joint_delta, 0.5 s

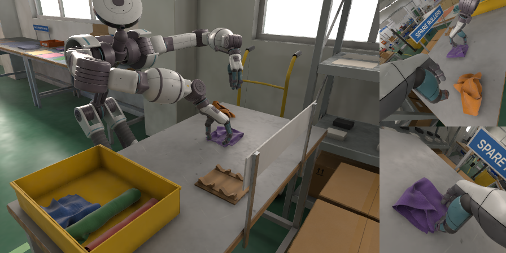R joints 127 30 -108 105 54 -60 76, 774 20 872, 0 0 -100, 97 23 0, 57, tips 21 18 153, 30 97 154, 6 95 154. L joints 147 82 -111 116 100 -57 -8, 636 378 1023, -1 0 -100, -77 64 0, 30, tips 22 -33 153, 30 -83 154, 6 -83 154. Torso joints 384. Base. Camera 1385 -961 1465, -56 71 -42, 78 62 1

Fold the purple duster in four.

R497495501508490474533544t500482500i501532497m500526499 L500499500499500500500499t500500500m500499500 B500500500
